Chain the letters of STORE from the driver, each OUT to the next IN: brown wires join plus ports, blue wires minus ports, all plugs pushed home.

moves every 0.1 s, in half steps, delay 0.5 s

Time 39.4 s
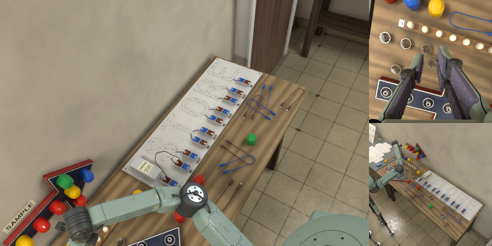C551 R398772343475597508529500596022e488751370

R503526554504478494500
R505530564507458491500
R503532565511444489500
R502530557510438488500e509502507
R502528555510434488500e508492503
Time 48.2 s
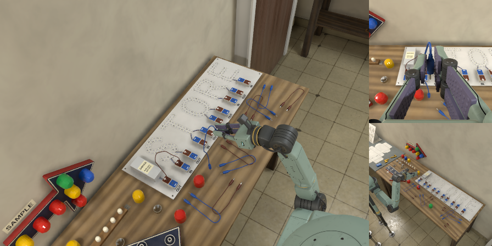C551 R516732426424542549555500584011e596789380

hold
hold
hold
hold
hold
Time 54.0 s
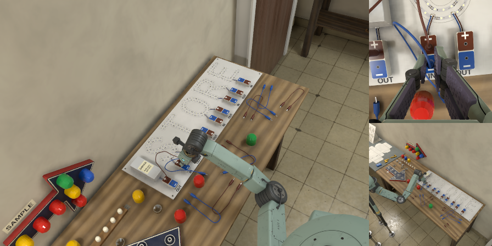C551 R478805442473593523563500577011e563796392

R502510499e513490500
R502518499e513492500
R500522500497500499500
R500528500
R500532500
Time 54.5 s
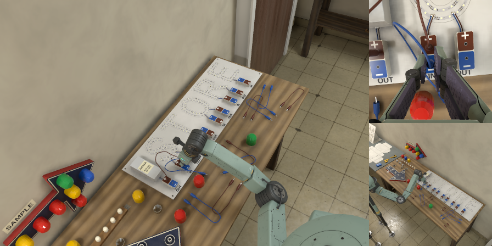C551 R478805442473593523563500578011e564795393

R502534499
R502528499
hold
hold
R502512499
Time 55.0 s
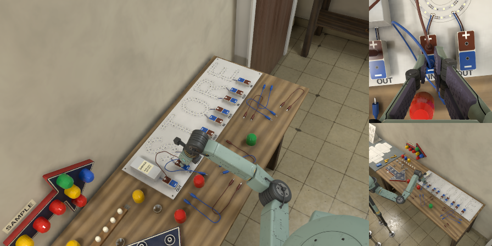C551 R478807442471593523563501577011e566793392

R502498499
R502494499
hold
hold
R502494499500500500510
R502494499500500500506
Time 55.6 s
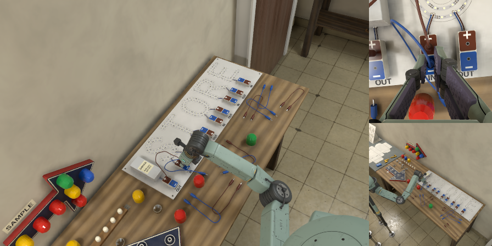C551 R478808442471593523563501578011e567794392

hold
hold
R501494497
R506478493e513470501
R515456488500500500505e524446502
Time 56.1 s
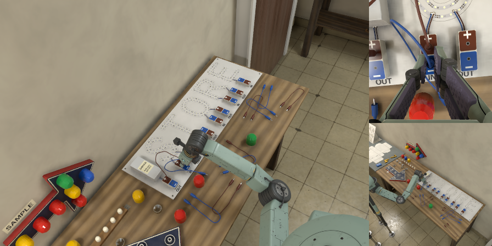C551 R478807442472594521563501577012e566793392

R524432485e532428499
R527422481e529430498
R529424481e529430493
R523440483e526442490
R517456487
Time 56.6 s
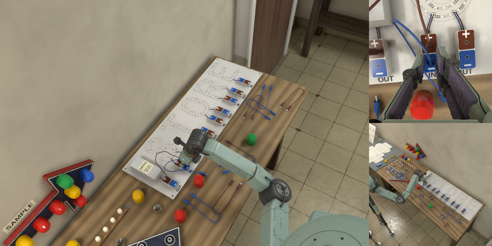C551 R479805441472594521563501578017e567790393

R509482495
R502492499
hold
hold
hold
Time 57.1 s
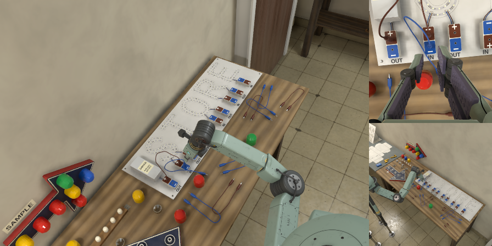C551 R486786437472593522563501577022e575772391

R501516497500500500503
R505530496502498499500
R505540496509480496500
R505540496517462494500
R505534496522452492500
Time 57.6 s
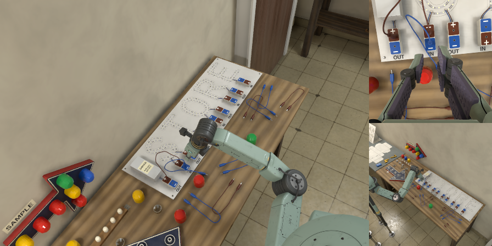C551 R487784436472594521563501577022e576770391

R505532496524450491500
R504534494522456492500
R504536494518464491500
R505536496509480495500
R503530497
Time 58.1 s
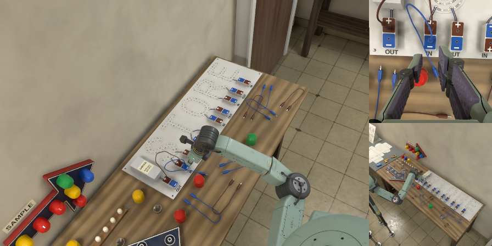C551 R488791435471593524552494585025e580775390

R502522499500500500500
R500518500
R496524501
R495530504
R494532507
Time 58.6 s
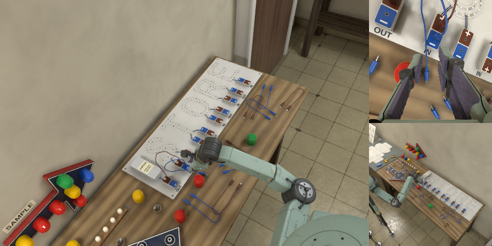C551 R489801434469590529518476595025e585781387

R495528504
R496522501
R499514503500500500475
R499506503
hold
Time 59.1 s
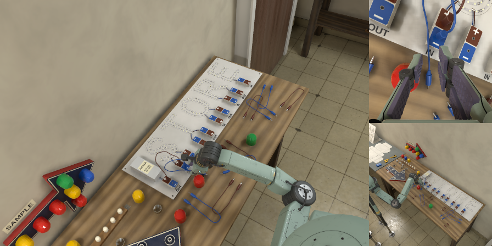C551 R488807434469590529518476595025e586785386

hold
hold
hold
hold
hold
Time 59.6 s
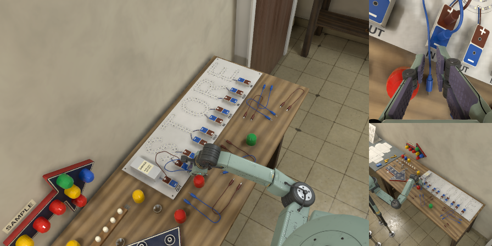C551 R487812435469590529518476595014e586788386

hold
hold
hold
R500500500500500500522
hold
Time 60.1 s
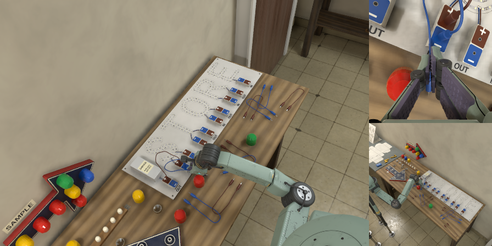C551 R487812435469590529518476595000e586788386

hold
hold
hold
hold
R502494499
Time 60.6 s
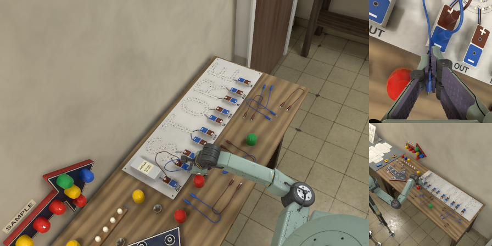C551 R487812435469590529518476595001e586788386

R503486497
R505472496
R506460493
R506462493
R505472496
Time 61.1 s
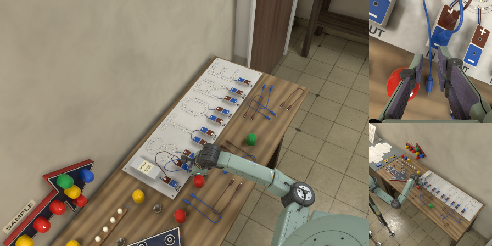C551 R487812435469590529518476595022e586788386

R504484499
hold
hold
hold
R502512506494500489493
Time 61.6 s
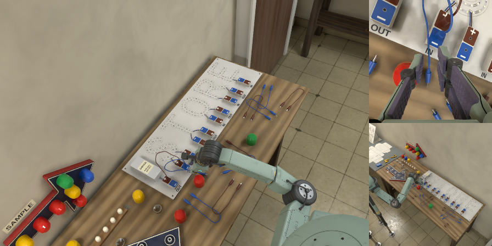C551 R489804434469590529518476595022e586784386

R504524509486500480500
R504532511481498471500e449478524
R505534509477498468500e443474526
R505534507481500473500
R504534505488500481500
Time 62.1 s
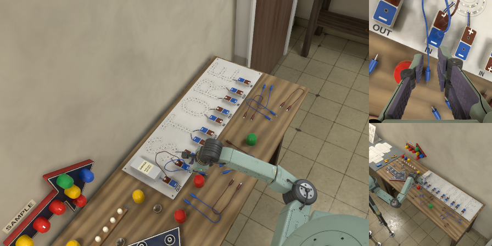C551 R489802433469590529518476595022e586782386

R501528504494500489500
R501520502499500496485
hold
hold
R500500500
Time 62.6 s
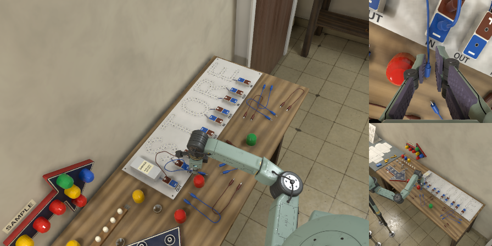C551 R490810436491599513513488598015e574776392

hold
hold
hold
hold
hold
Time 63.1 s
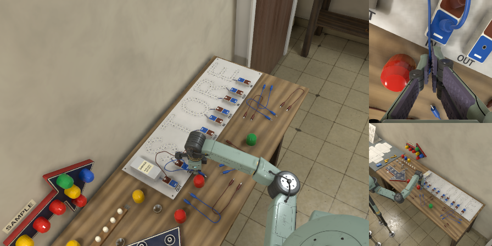C551 R491815436496599510512490599002e572777392

hold
R510494503
R519492506
R526494507
R527500509
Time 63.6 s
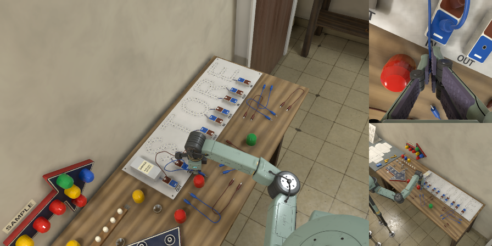C551 R491815436496599510512490599001e572777392

R524506508
R519508506500500500521
R511506502
hold
hold
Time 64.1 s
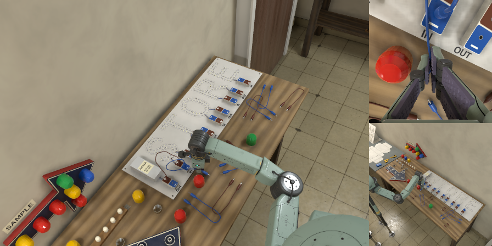C551 R495814438496599511512490599001e575777392

hold
hold
R500498500
R500488500
R502474499
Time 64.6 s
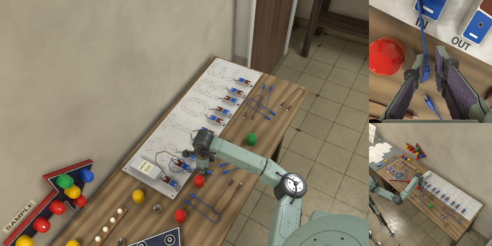C551 R498815439495599511512490599015e578778390

R507460497e511448494
R514452497e515434490
R514458497e512450491
R510476498e510468492
R506490500
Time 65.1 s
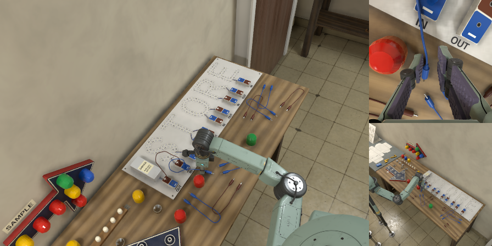C551 R498814439496599511512490599022e578777390

hold
R500498500
hold
hold
R501518497493506498500
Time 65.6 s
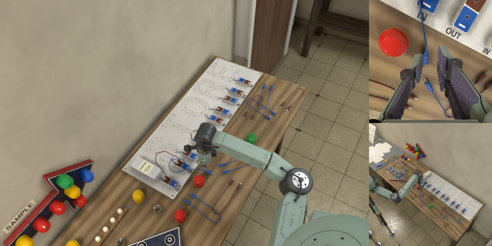C551 R501804438496599511512490599022e580765389

R502536495488512496500
R502548495486516497500
R503546497488514496500
R503538497492510497500
R499526498497504499500
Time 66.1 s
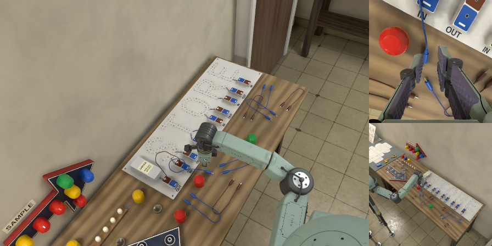C551 R501804438496599510512490599022e581764388

R500512500
R500504500
hold
R500500500500500500488
R500500500
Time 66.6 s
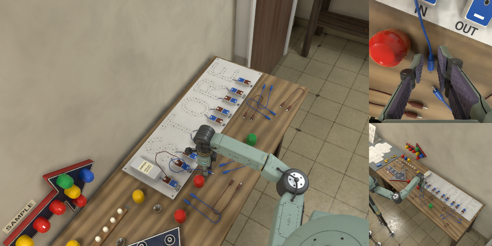C551 R502815437499600500524500597022e578769390

hold
hold
R500500500500500500497
hold
hold
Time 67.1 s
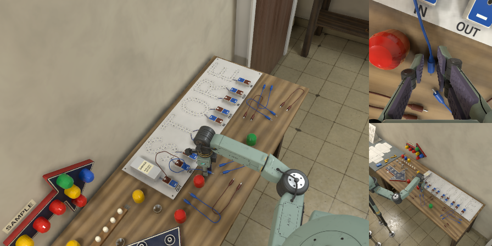C551 R502816437499600500524500597018e578770390

R500480500
R497456499501500502500
R492426497505502509500
R485406495510508515500
R474398488516514526500
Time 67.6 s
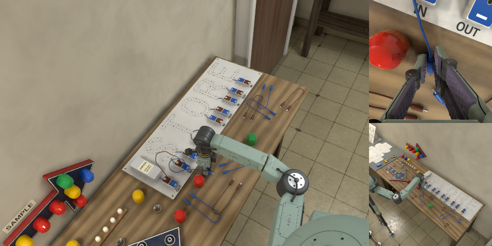C551 R502816437499600500524500597011e578770390

R461406483519516533500
R443422474519516538500e527502488
R428442467520518542500e519520495
R415470462519518544500e515536499
R410494459517518545500e513544500
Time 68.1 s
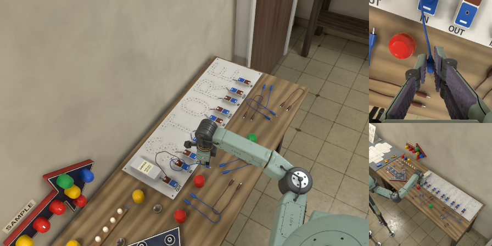C551 R500802436493600504526498596011e579764389

R412526465516516543500
R417548473513512540500
R435566486510508533500
R453576494507506525500
R475564501503504514500
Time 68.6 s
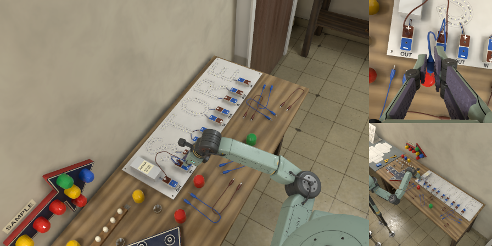C551 R481783427459587528545493589011e586765386

R486546503
R494524502
hold
hold
hold
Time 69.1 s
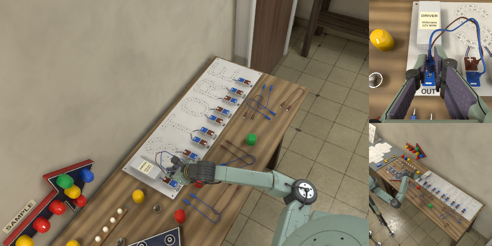C551 R465796423440569540554499584011e587783386

hold
R504504499
R506508498
R504510499
R500508500
R500510500
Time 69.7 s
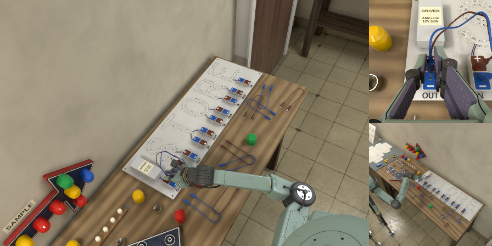C551 R463802423438568540555500584011e586787386

R500510500
R500508500
R502504499
hold
R502504499
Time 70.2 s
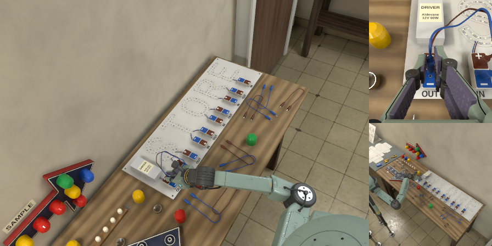C551 R464804423438568540555500584011e587788385

hold
hold
hold
R505502496499500496500
R508500493495500491500
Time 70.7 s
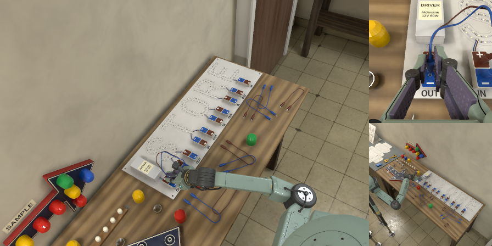C551 R464805422438568540555500584011e587789385

R509500495490500485500
R507502495485500478500
R506502498481500473500
R500502500480502469500
R496500501480508469500
R496500501481514471500
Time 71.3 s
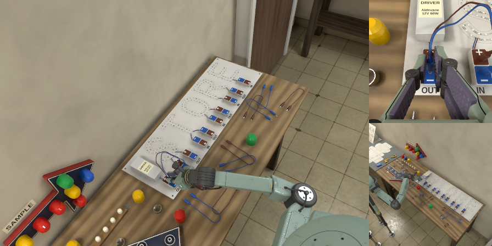C551 R465805422441570539555500584011e587788385

R498500501485514478500
R498500501490510485500
R498500501495506491500
hold
hold
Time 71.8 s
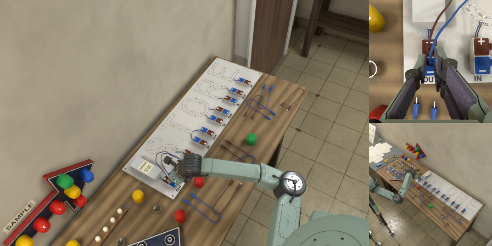C551 R465805422462589527558500581011e577775391

R500500500501500502494
R500500500501500502494
R500500500500500500494
hold
hold
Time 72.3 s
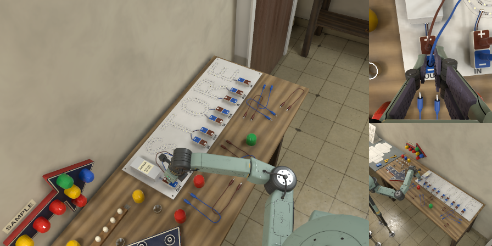C551 R465805422473594523563499577011e568769393

hold
R503500497507500506500
R504502494512500510500
R503504497509500507500
R502506499
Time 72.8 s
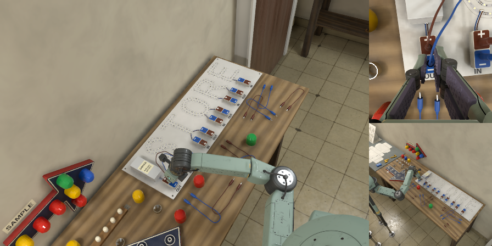C551 R465805422473593523563499577011e568769393

R500512500
R500516500
R500522500
R500528500
R500528500497500499500
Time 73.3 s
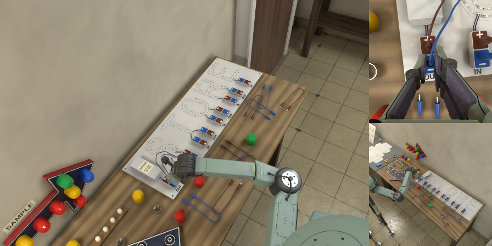C551 R465805421468590529563498577011e572770392

R502528499
R502530499
hold
hold
R500512500
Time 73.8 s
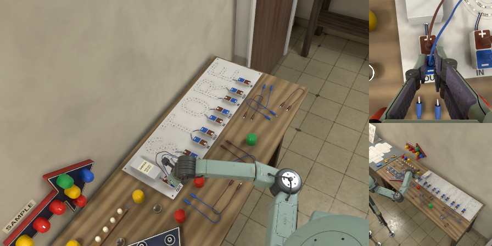C551 R465807421467590530563498577011e573772392

R500498500
R500496500
hold
hold
R502494499500500500510
R502494499500500500506
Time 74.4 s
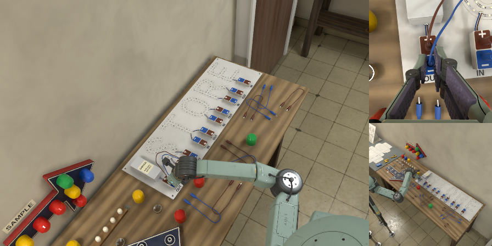C551 R465807421467590529563498577011e573772392

R502498499
hold
R503492497
R509472490
R518444485502496499505
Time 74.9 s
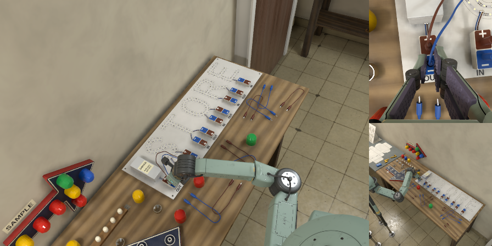C551 R465807421468590528563498577012e572771392

R522418479503488497500
R521412481507472489500
R514424486512452481500
R507440491514436475500
R506450493514430475500
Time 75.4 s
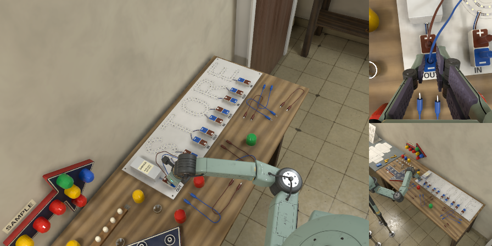C551 R466804420468590528564498577017e573770392

R508452493514428475500
R510460488512428476500e482484503
R513466482512426476500e488492502
R518474480511426479500
R523482476512426481500e509476490
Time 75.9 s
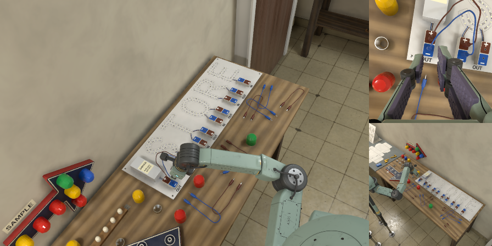C551 R471785416470592526540487591022e573758390

R524492474510426481500e517474487
R524504474510424481500e514492492
R519518476508426482500e516492492
R516528481507426485500e515498494
R513532484507424485500e507512502
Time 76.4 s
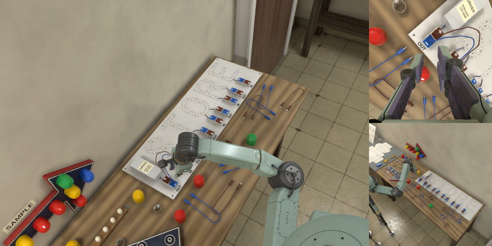C551 R474774412476595518464474590022e570754390

R510538486505422485500e507512502
R507540489504422488500e506506500
R507540491505424490500e501516504
R505542492505424490500e500516504
R503546492503424490500e501508502
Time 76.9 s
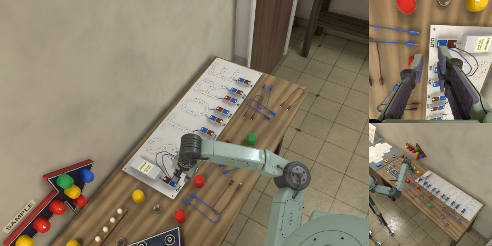C551 R480776406481597512412478543022e574750387

R503548492501426491500e498516505
R504554494500428494500
R502558495500436496500
R500556494501454497500
R500546496
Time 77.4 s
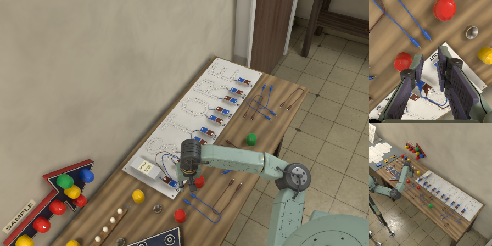C551 R482785403486599505403487479022e575754388

R501530497500496500500
R500512500
hold
R500500500
hold
